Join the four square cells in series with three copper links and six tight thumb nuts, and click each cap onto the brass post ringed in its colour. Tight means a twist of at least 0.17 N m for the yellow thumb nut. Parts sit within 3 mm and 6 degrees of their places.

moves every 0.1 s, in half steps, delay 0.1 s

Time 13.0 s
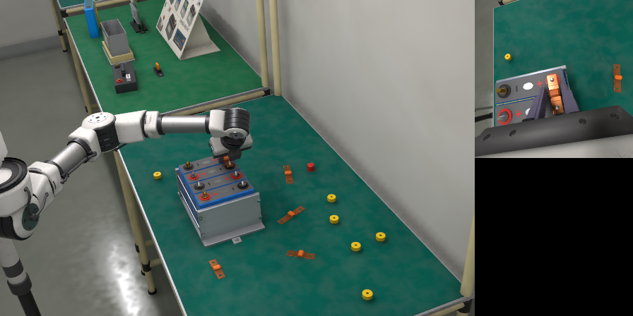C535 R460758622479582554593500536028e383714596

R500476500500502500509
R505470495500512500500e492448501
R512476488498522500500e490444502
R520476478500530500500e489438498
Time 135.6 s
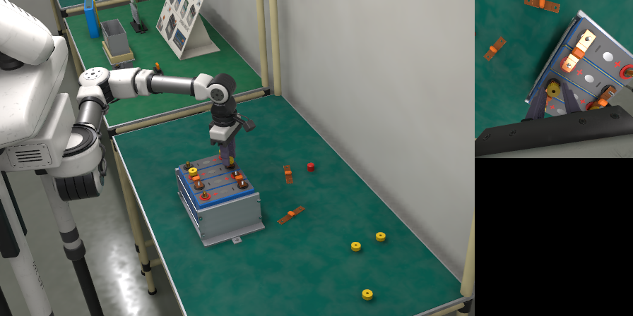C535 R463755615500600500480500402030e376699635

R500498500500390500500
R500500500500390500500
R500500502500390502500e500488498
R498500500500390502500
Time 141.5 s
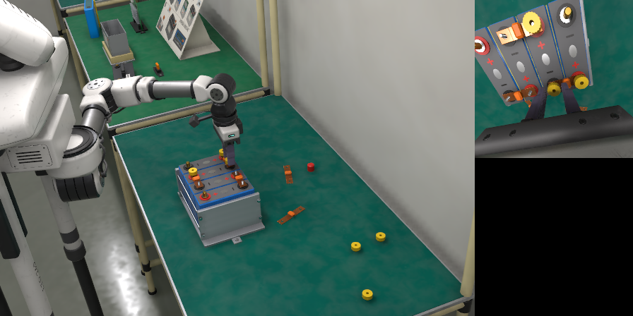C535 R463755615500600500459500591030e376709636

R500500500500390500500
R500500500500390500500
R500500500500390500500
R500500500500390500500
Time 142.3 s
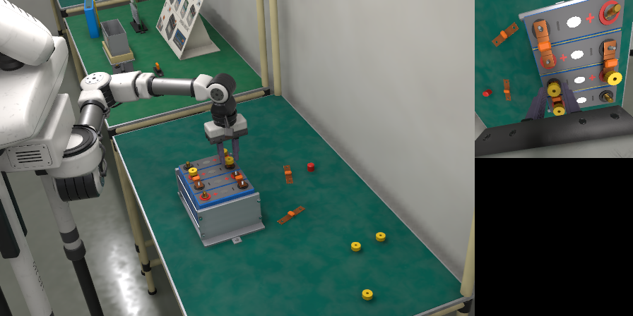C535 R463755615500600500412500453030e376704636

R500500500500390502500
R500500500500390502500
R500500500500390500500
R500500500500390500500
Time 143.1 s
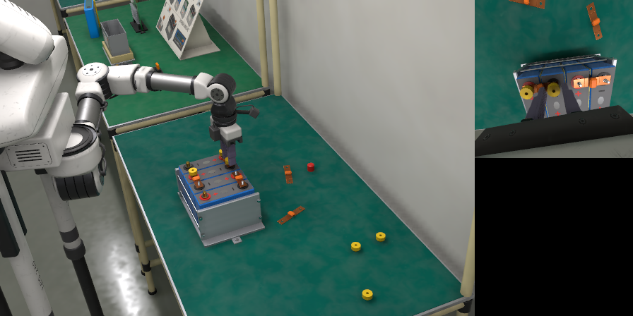C535 R463755615500600500554500416030e375696635

R500498500500390502500
R500500500500390500500e499480494
R498502500502390500500
R498500500500390502500
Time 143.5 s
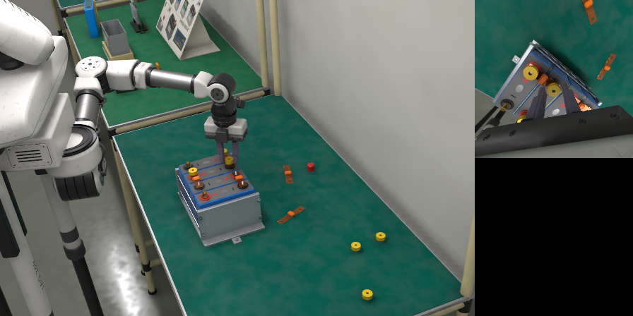C535 R463755615500600500598500483030e375691634

R500498500500392502500
R502500502500392500500e501478494
R500500500500390500500
R498500500500396500500
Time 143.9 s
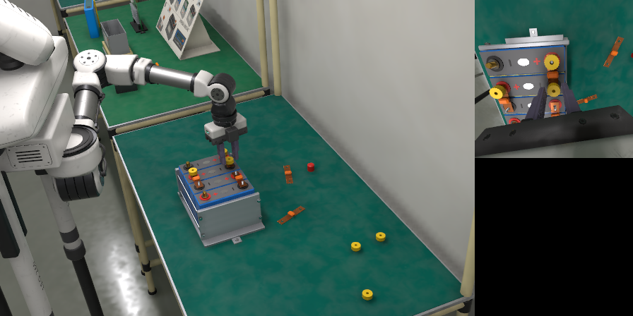C535 R464755615500600500580500560030e375685632

R500500500500436500500
R500500500500478500500
hold
R500500500500500500483
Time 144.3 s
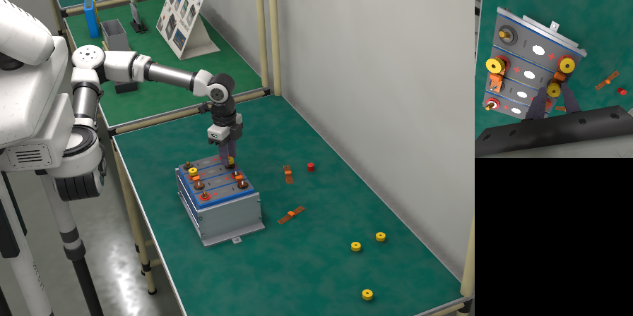C535 R463755615501600500551500586030e375681631

hold
hold
hold
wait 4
R500500500500546500500
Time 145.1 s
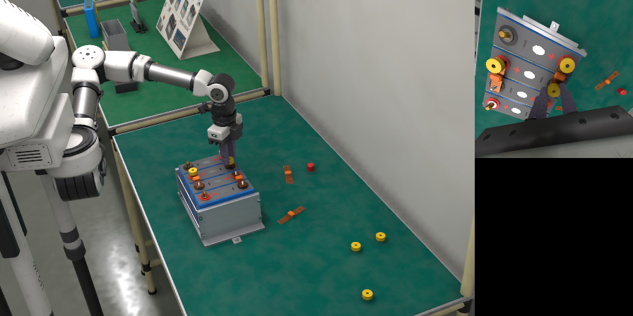C535 R463755615501600500551500586023e375681631

R500500500500592500500
R500500500500608500500e500532510
R500500500500610500500
R500500498500610500500
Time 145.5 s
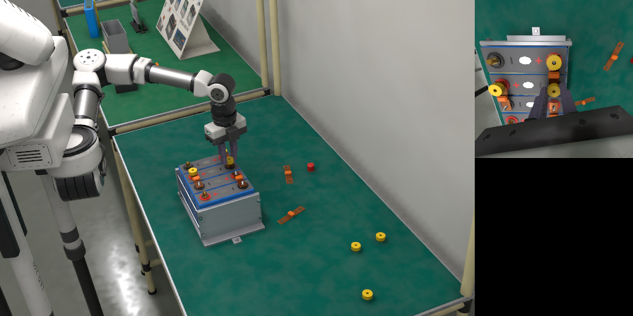C535 R463755615500600500588500548023e375686632

R500500498500610500500
R500500498498610500500
R500500498498610500500e499532508
R500500498498610498500
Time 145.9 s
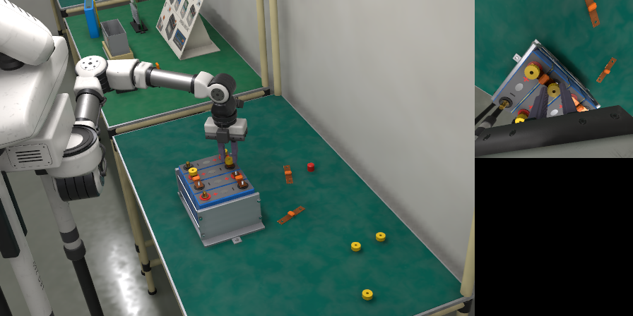C535 R464755615500600500595500468023e375691634

R498500498498610498500
R498500498500610498500
R498500498498610500500
R498500498498610500500
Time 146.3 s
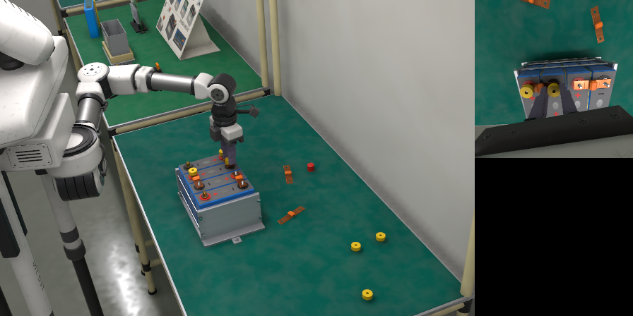C535 R464755615500600501541500409023e375697635

R498500500498610500500
R498500500498610500500
R498500500498610500500
R498500500498610500500
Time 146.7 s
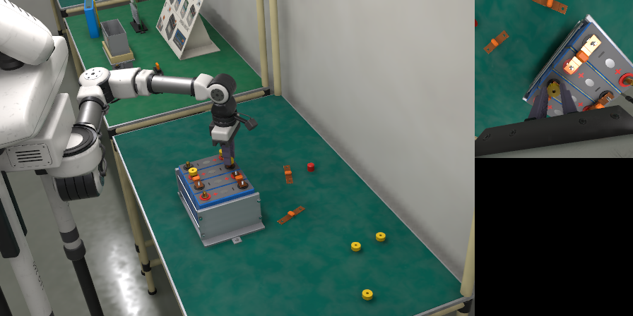C535 R464755615500600500461500408023e376700635

R498500500500610500500
R498500500500610500500
R500500500500610500500e502520502
R500500502500610500500
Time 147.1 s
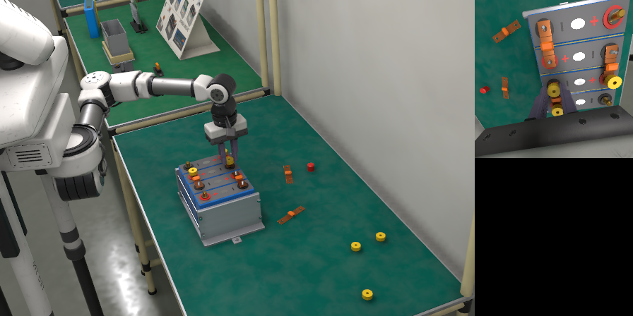C535 R463755614500600500406500466023e376704636

R500500502500610500500
R500500502500608500500
R500500502500608498500
R500500500498610498500
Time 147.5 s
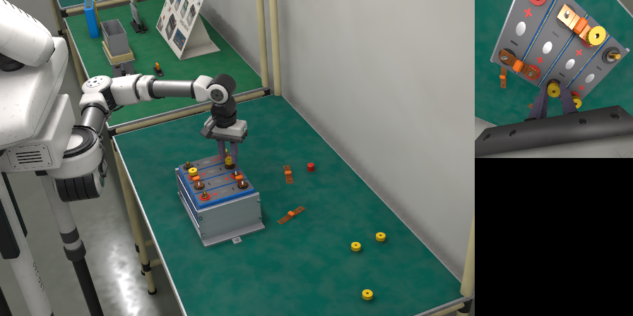C535 R463755615500600500411500545023e376707636

R502500500498610498500
R502500500500610498500
R502500500500604498510
R502500500500566498507
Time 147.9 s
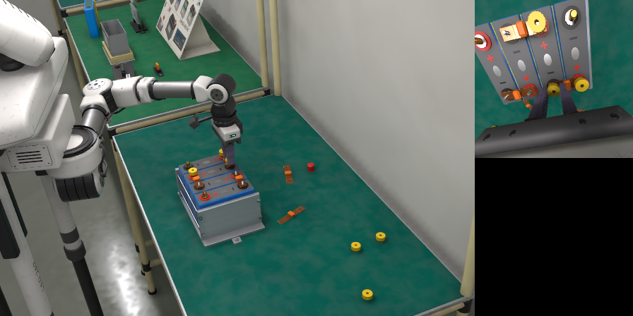C535 R463756615500600500472500596023e376709636

hold
hold
R500500500500492500500
R500500500500454500500
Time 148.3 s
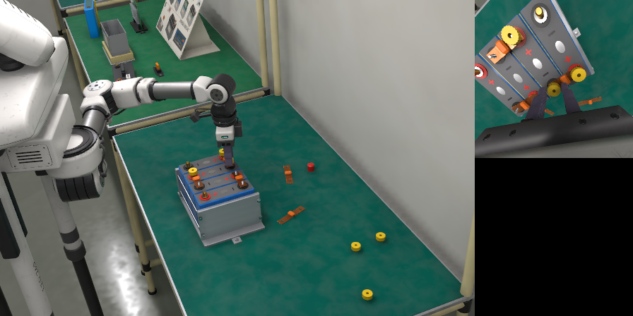C535 R463756615501600500501500600030e376710636

R500500500500414502500
R500500500500394502500
R500502500500390500500e498498500
R500500500500390500500
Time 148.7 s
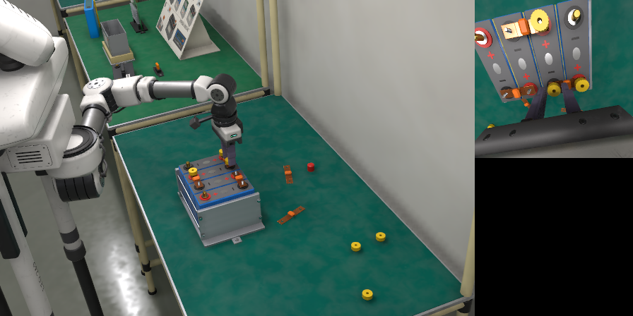C535 R463756615500600500450500587030e377708636

R500500500500390500500
R500500500500390500500
R500500500500390500500
R498500500500390500500
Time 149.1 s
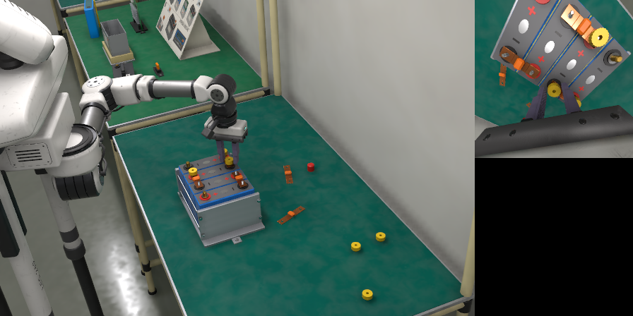C535 R463756615500600500401500512030e376706636

R498500500500390500500
R500500500500390500500
R500500500500390502500
R500500500500390502500
